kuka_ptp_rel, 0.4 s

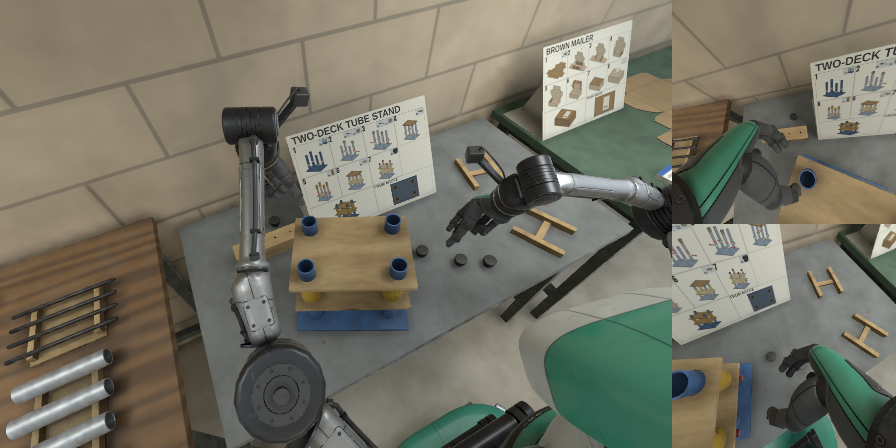R joints 117 47 -72 117 -91 100 -47, 498 -81 199, 1 57 -82, 55 -69 -47, 54, tips 15 12 124, 24 81 125, 7 81 125, -10 40 66, -22 39 60. L joints 136 30 -92 50 97 -94 48, 678 216 301, -23 -32 -92, -88 -34 33, 54, tips 15 -12 124, 24 -81 125, 6 -81 125, -10 -40 66, -21 -39 59. Torso joints 112. Base. Camera 232 303 770, 57 -24 -79, -43 -90 -4

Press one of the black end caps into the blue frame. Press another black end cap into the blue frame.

R: PTP_REL {A1 -4.30, A2 9.33, A3 -2.83, A4 7.84, A5 -11.63, A6 -8.83, A7 -30.49}
R: GRIP(53.2)
L: PTP_REL {A1 -1.57, A2 1.56, A3 1.68, A4 8.87, A5 -5.68, A6 14.13, A7 -12.43}
L: GRIP(54.4)
